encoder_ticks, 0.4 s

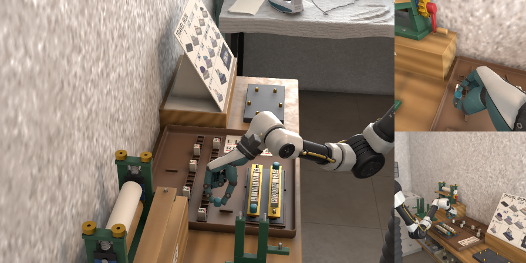R joints 19 15 103 10 -75 49, 566 -300 935, 28 37 -88, 80 -60 1, 7, tips 15 31 124, 15 61 125, 7 45 63, -10 43 56, -22 41 51. Torso joints 374. Base. Camera 1065 734 1874, -33 -77 -54, -92 40 -1
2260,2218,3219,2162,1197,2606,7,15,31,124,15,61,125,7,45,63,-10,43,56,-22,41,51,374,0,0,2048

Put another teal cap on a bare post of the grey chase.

2160,2324,3353,2388,1188,2497,0,16,41,121,17,52,122,7,45,62,-11,43,55,-21,41,51,374,0,0,2048
